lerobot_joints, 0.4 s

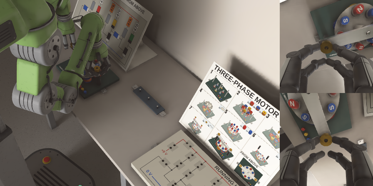R joints -18 -25 53 90 105 165 154, 392 -98 898, 0 0 -100, 85 -53 0, 23, tips 19 -20 147, 18 19 146, -18 10 144, -18 -11 144. L joints -13 -35 87 53 131 132 -158, 433 118 897, 0 0 -100, -54 -84 0, 22, tips 19 19 146, 18 -19 146, -18 -6 142, -18 6 142. Torso joints 735. Base. Camera -352 -910 2005, 52 41 -75, 62 -78 0
{"right_j1.pos": -17.8, "right_j2.pos": -24.8, "right_j3.pos": 52.8, "right_j4.pos": 90.2, "right_j5.pos": 104.6, "right_j6.pos": 165.0, "right_j7.pos": 154.4, "right_grip.pos": 18, "right_thumb_x.pos": 18.5, "right_thumb_y.pos": -19.6, "right_thumb_z.pos": 146.7, "right_index_x.pos": 18.4, "right_index_y.pos": 19.1, "right_index_z.pos": 146.3, "right_middle_x.pos": -18.4, "right_middle_y.pos": 10.0, "right_middle_z.pos": 143.8, "right_ring_x.pos": -18.4, "right_ring_y.pos": -11.3, "right_ring_z.pos": 143.7, "left_j1.pos": -12.8, "left_j2.pos": -35.2, "left_j3.pos": 86.7, "left_j4.pos": 53.2, "left_j5.pos": 131.5, "left_j6.pos": 132.4, "left_j7.pos": -158.2, "left_grip.pos": 17, "left_thumb_x.pos": 18.6, "left_thumb_y.pos": 18.6, "left_thumb_z.pos": 146.1, "left_index_x.pos": 18.4, "left_index_y.pos": -18.9, "left_index_z.pos": 146.2, "left_middle_x.pos": -18.4, "left_middle_y.pos": -6.5, "left_middle_z.pos": 142.1, "left_ring_x.pos": -18.4, "left_ring_y.pos": 5.8, "left_ring_z.pos": 142.1, "t1.pos": 734.9, "forward.pos": 0.0, "left.pos": 0.0, "turn_left.pos": 0.0}

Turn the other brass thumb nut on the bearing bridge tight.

{"right_j1.pos": -17.8, "right_j2.pos": -24.7, "right_j3.pos": 52.8, "right_j4.pos": 90.3, "right_j5.pos": 104.6, "right_j6.pos": 165.0, "right_j7.pos": 154.3, "right_grip.pos": 23, "right_thumb_x.pos": 18.4, "right_thumb_y.pos": -23.3, "right_thumb_z.pos": 146.8, "right_index_x.pos": 18.4, "right_index_y.pos": 22.1, "right_index_z.pos": 146.5, "right_middle_x.pos": -18.4, "right_middle_y.pos": 12.5, "right_middle_z.pos": 143.8, "right_ring_x.pos": -18.4, "right_ring_y.pos": -13.8, "right_ring_z.pos": 143.8, "left_j1.pos": -12.9, "left_j2.pos": -35.2, "left_j3.pos": 86.7, "left_j4.pos": 53.1, "left_j5.pos": 131.5, "left_j6.pos": 132.4, "left_j7.pos": -158.2, "left_grip.pos": 21, "left_thumb_x.pos": 18.7, "left_thumb_y.pos": 21.9, "left_thumb_z.pos": 146.3, "left_index_x.pos": 18.4, "left_index_y.pos": -22.0, "left_index_z.pos": 146.4, "left_middle_x.pos": -18.4, "left_middle_y.pos": -10.0, "left_middle_z.pos": 142.3, "left_ring_x.pos": -18.4, "left_ring_y.pos": 9.5, "left_ring_z.pos": 142.3, "t1.pos": 735.0, "forward.pos": 0.0, "left.pos": -0.1, "turn_left.pos": 0.0}
